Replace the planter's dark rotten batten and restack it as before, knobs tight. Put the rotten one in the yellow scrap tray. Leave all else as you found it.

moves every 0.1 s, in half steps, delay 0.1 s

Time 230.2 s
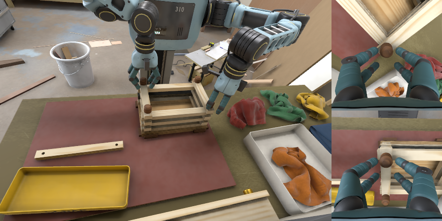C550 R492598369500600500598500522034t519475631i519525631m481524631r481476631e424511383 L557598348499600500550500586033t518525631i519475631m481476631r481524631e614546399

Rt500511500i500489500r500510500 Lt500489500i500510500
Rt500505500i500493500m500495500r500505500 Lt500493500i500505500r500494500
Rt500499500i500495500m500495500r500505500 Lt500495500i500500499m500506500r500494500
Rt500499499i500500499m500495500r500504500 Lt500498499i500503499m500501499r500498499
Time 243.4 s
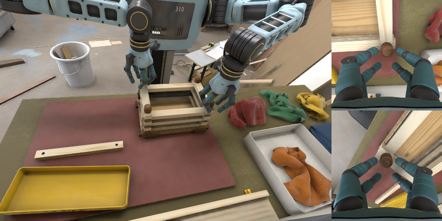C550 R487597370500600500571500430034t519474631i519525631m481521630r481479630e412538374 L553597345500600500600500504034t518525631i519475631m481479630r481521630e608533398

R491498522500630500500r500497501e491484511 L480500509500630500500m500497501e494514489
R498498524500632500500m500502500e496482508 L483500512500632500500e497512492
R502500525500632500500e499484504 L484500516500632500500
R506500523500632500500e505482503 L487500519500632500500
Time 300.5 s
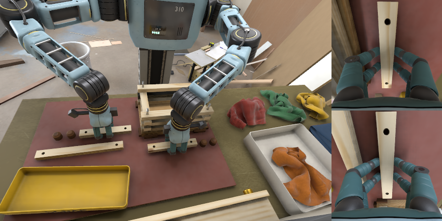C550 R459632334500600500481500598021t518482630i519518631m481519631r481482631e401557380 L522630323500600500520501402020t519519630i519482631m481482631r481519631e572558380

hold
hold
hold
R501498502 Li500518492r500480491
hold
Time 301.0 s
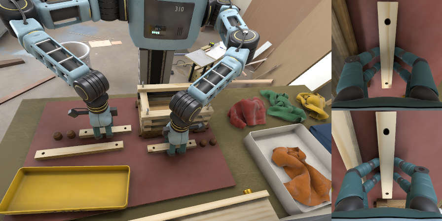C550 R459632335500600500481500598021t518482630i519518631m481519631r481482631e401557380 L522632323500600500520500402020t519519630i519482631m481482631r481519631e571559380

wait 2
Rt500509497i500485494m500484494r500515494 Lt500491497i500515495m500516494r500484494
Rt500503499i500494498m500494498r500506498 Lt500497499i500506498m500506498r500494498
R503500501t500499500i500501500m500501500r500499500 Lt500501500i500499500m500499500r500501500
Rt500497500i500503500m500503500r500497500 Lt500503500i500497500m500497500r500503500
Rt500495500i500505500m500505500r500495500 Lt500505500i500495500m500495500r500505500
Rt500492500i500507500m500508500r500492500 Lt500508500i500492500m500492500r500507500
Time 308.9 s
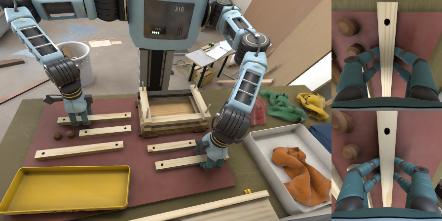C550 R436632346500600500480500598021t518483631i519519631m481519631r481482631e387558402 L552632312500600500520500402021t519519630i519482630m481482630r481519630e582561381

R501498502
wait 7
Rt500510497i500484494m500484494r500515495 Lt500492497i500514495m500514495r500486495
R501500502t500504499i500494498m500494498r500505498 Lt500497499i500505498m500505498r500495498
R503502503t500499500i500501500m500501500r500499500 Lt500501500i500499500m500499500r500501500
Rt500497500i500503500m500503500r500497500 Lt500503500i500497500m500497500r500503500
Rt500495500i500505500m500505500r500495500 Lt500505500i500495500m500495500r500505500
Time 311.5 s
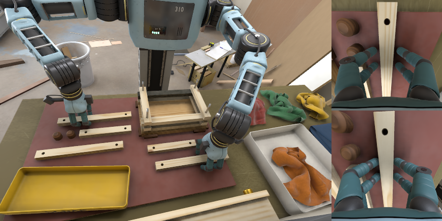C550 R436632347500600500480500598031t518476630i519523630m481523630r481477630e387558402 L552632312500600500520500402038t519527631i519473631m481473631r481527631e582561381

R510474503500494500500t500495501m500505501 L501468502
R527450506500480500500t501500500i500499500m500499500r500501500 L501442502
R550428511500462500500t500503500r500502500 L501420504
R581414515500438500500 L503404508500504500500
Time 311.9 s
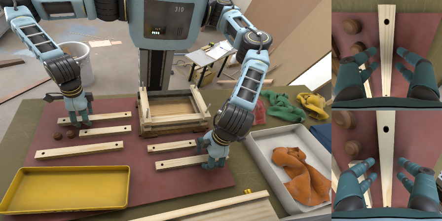C550 R437628347500600500476500597044t519469632i519529631m481530632r481470631e387558402 L552627312500600500520500402038t519527631i519473631m481473631r481527631e583559381

R605408517500420500500i500499500m500498500r500502500 L503400516500510500500
R623410520500406500500 L500398538500530500500
R630416522500400500500e557470411 L498398564500552500500
R633434525500398500500 L497402598500580500500
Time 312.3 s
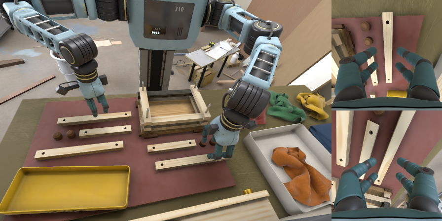C550 R454613349500600500437500578040t518472631i519528631m481528631r481472631e391555393 L552610314500600499513499401038t519527631i519473631m481473631r481527631e587550383

R631454525500398500500 L496410626502600499500
R631474525500400500500 L496432645502614499500
R624490523502404499500 L496458649504620499500
R606506519502418499500 L496492649504620499500
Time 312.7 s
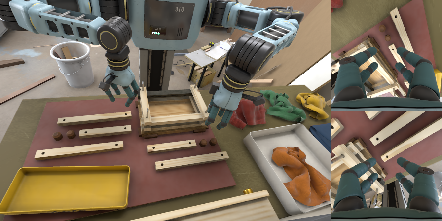C550 R477603353499600499403500526040t518472631i519528631m481528631r481472631e404550377 L551594334500600498459499409038t519527631i519473631m481473631r481527631e603542391

R583518514501436497500 L496522643504618499500
R552536510499460498500 L494552625504602501500e549526538
R528548507499478498500 L494574601504582501500e537530530
R510548503 L495586567504552501500
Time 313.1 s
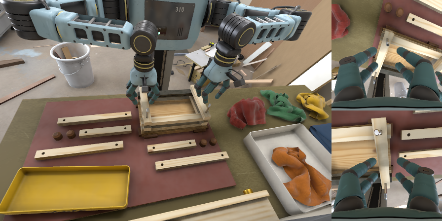C550 R493606356499600500401499484040t518472631i519528631m481527631r481472631e417551368 L550596358500600498410500457038t519527631i519473631m481473631r481527631e614544400

R503536501 L498584537503530501500
R500520500 L499568515
L500548506
L499524504
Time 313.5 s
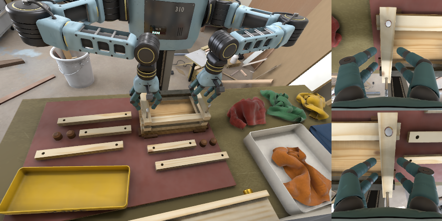C550 R494613356500600500402500480040t518472631i519528631m481527631r481472631e419554367 L550610367500600500402500480038t519527631i519473631m481473631r481527631e617550402

hold
hold
hold
Rt500507500i500494500m500494500r500506500 Lt500494500i500505500m500505500r500495500
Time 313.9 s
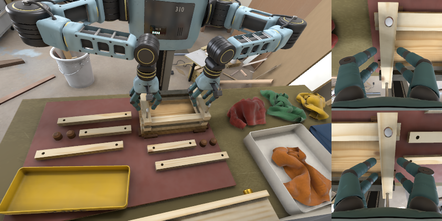C550 R494613356500600500402500480040t518472631i519528631m481527631r481472631e419554367 L550613367500600500402500480038t519527631i519473631m481473631r481527631e617551402

Rt500513500i500488500m500488500r500512500 Lt500488500i500511500m500511500r500489500
Rt500513500i500488500m500488500r500512500 Lt500488500i500511500m500511500
Rt500503499i500496499m500496499r500504499 Lt500495500i500510500m500510500r500490500
Rt500505497i500491496m500490496r500508496 Li500500501m500501500r500501500
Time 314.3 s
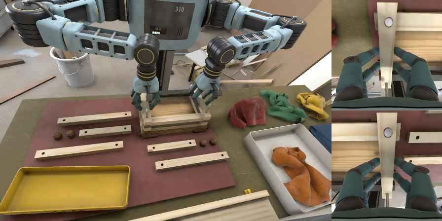C550 R494613356500600500402500480023t518481632i519520632m481520632r481481632e419554367 L550613367500600500402500480023t519519632i519480631m481480631r481520631e617551402

Rt500510495i500483493m500482493r500516493 Lt500493497i500508497m500508497r500493498
Rt500514494i500479491m500479491r500520491 Lt500487495i500516493m500516493r500485494
Rt500513495i500481492r500519492 Lt500484493i500522490m500522490r500479491
Lt500485494i500521491m500521491r500480492
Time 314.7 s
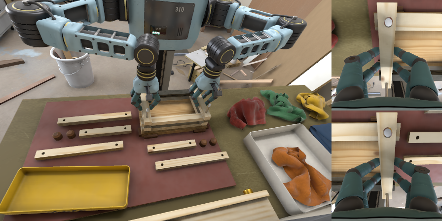C550 R494613356500600500402500480021t518482630i519519630m481519631r481482630e419554367 L550613367500600500402500480021t519518631i519481631m481481631r481519631e617551402

Rt500512496r500518493 Lm500520492
R501496504 L501496502
R501486502 L501486502
R501470502 L501470502
R499446503 L501444502
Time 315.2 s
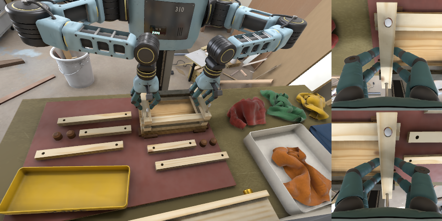C550 R494612356500600500402500480021t518482630i519519630m481519631r481482630e419554367 L550612367500600500402500480020t519518631i519481631m481481631r481518630e617551402

R499424503e499466503 L501422502
R501410504e505456503 L501406502
R501406502 L501404504
R497418503500504500500 L510420505
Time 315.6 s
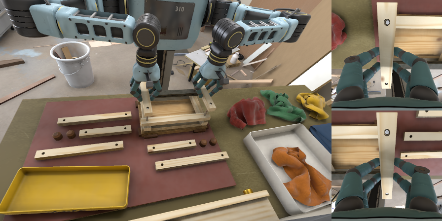C550 R494599356500600500402500480021t518482630i519519630m481519631r481482630e418549367 L550598367500600499402499480020t519518631i519481631m481481631r481518630e618546403

R491434503500510500500 L523440507
R471460508500532500500 L551466512
R448482514500556500500 L577486516e543502557
R421506522500584500500 L598506522
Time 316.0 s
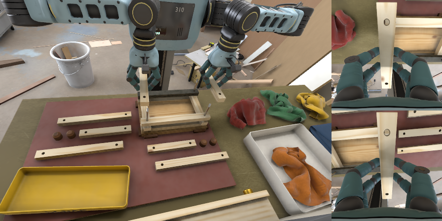C550 R491588356500600500400500492021t518482630i519519630m481519631r481482630e417544369 L555589368499600499402499480020t519518631i519481631m481481631r481518630e620543406

R401522527501604502500 L605518524
R389546529501618502500 L585524522
R385566528503624501500 L560526514
R385582528502622499500 L530520507
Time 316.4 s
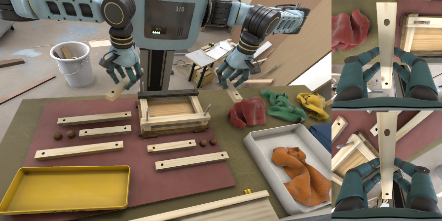C550 R474593361500600499415501552021t518482630i519519630m481519631r481482630e403546379 L572592371499600499402499480020t519518631i519481631m481481631r481518630e629546421

R389590527503618501500 L511510502
R407592525501598502500
R429590522501576502500
R458590514499544503500
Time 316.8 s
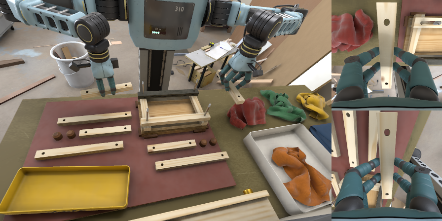C550 R456609365501600500466500594021t518482630i519519630m481519631r481482630e389554398 L575594372499600500402499480020t519518631i519481631m481481631r481518630e631548424

R479588507499522503500
R495586504
R499578503
R501562502
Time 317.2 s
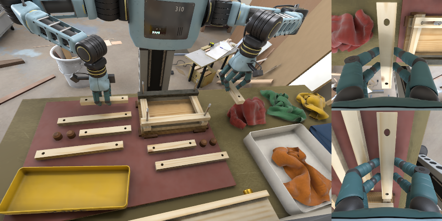C550 R452625366500600500480500598021t518482630i519519630m481519631r481482630e386557403 L575594372500600500402500480020t519518631i519481631m481481631r481518630e630548424

R499540503
R499520504
hold
R501502502
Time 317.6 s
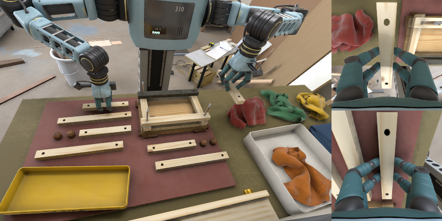C550 R452632366500600500480500598021t518482630i519519630m481518631r481482630e387559402 L575594372500600500402500480020t519518631i519481631m481481631r481518630e630548424

hold
hold
R501498502
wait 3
Rt500510497i500484494m500483494r500516495
R500500500t500504499i500493498m500493498r500507498
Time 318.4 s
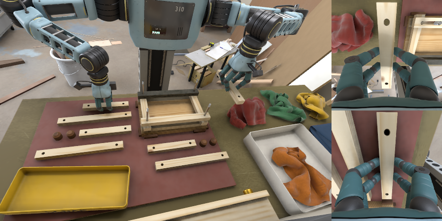C550 R452632366500600500480500598021t518482630i519519630m481518630r481482630e387559402 L575594372500600500402500480020t519518631i519481631m481481631r481518630e630548424

Rt500499500i500501500m500501500r500499500
Rt500497500i500503500m500503500r500497500
Rt500496500i500505500m500505500r500496500
R501500502500500500500t500493500i500507500m500508500r500493500
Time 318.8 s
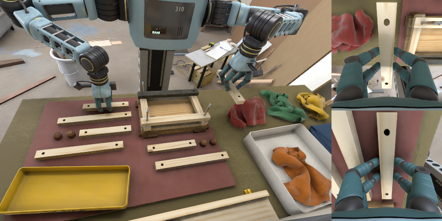C550 R452632366500600500480500598026t518479631i519521631m481520631r481479631e387559402 L575594372500600500402500480020t519518631i519481631m481481631r481518630e630548424

Rm500509500r500492500
Rt500494500m500508500r500492500
Rr500495500
Rm500500501r500499500
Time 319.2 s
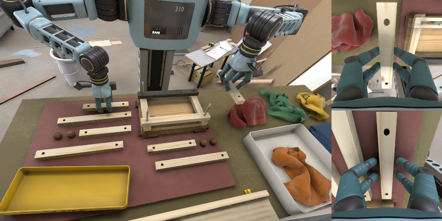C550 R452632366500600500480500598038t518473631i519527631m481529631r481472631e387559402 L575594372500600500402500480020t519518631i519481631m481481631r481518630e630548424

Rm500500501
R503488503t500505499i500492499m500491499r500509499
R508474504t500511498i500484496m500483496r500517496
R528448507t500515497i500479494m500479494r500521494
R553426514t500497501i500506501m500504501r500495501
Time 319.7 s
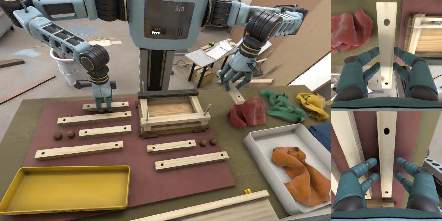C550 R453630366500600500480500598030t518476630i519522630m481523630r481477630e387559402 L575594372500600500402500480020t519518631i519481631m481481631r481518630e630548424

R589410519 Lt500487496i500521491
R616404524
R634412529e594472373
R641428530e615468372
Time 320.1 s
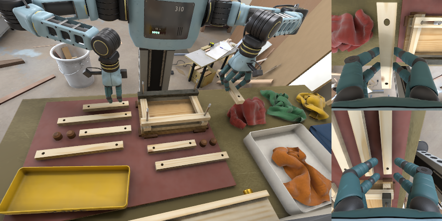C550 R466616368500600499480501598034t518474631i519524630m481524631r481475630e393557390 L575594372500600500402500480020t519518631i519481631m481481631r481518630e630548424

R644454532e634468383
R644476532m500501500
R644492534
R644498534
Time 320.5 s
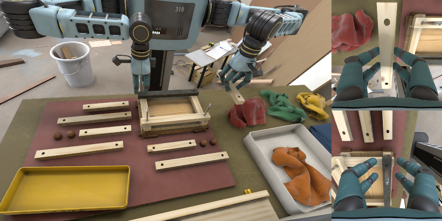C550 R491606373499600500480500598038t518473631i519527631m481527631r481473631e415551369 L575594372500600500402500480020t519518631i519481631m481481631r481518630e630548424

R642506532
R637518532
R616536526
R592554522
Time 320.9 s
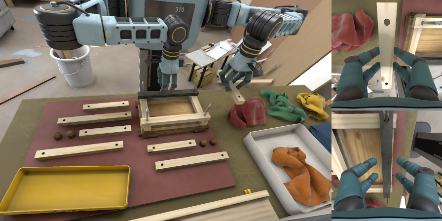C550 R516607378499600500480500598038t518473631i519527631m481527631r481473631e442551360 L575594372500600500402500480020t519518631i519481631m481481631r481518630e630548424

R558556514
R530546509
R510528505
R501514502
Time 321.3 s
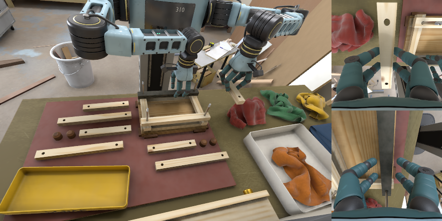C550 R528616381499600500480500598038t518473631i519527631m481527631r481473631e456555359 L575594372500600500402500480020t519518631i519481631m481481631r481518630e630548424

hold
hold
hold
Rt500509500i500491500m500490500r500509500
Rt500512500i500489500m500488500r500511500
